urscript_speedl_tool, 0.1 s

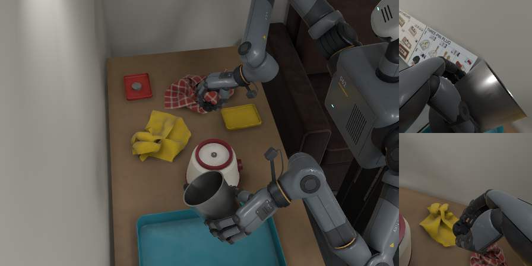R 40 1036 976, -26 96 -6, -93 -24 28, 26, tips 16 24 123, 25 68 125, 6 66 124, -14 43 56. L 53 931 529, -71 62 33, 41 -1 91, 90, tips 16 24 117, 27 -83 125, 6 -82 126, -16 -83 122. Camera 1241, 1 77 64, 100 -1 0

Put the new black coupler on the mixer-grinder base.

speedl(in_tool([0.117, -0.006, 0.012, 0.11, -0.04, -0.79]), a=5) # right
rq_move(225) # right
set_thumb([0.000, -0.009, 0.010]) # right
set_index([0.000, 0.011, 0.010]) # right
set_middle([0.000, 0.000, 0.000]) # right
set_ring([0.000, 0.000, 0.000]) # right
speedl(in_tool([0.000, 0.000, 0.000, 0.00, 0.00, 0.00]), a=5) # left
rq_move(54) # left
set_thumb([0.000, 0.000, 0.000]) # left
set_index([0.000, 0.000, 0.000]) # left
set_middle([0.000, 0.000, 0.000]) # left
set_ring([0.000, 0.000, 0.000]) # left
